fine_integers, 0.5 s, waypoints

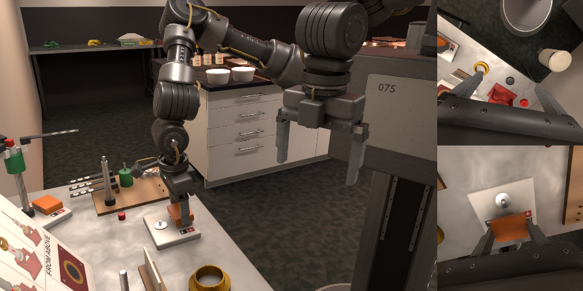R 451 -403 50, -10 -2 -99, -40 -92 6, 65. L 451 -70 281, 0 0 -100, 0 100 0, 110. Base. Camera 927 132 522, -70 -60 -39, -65 76 0
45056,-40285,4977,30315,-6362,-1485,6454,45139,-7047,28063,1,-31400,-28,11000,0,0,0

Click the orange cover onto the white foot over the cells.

44927,-40345,4368,30619,-6416,-416,5500,45165,-7037,28049,1,-31400,-24,11000,4,1,-2
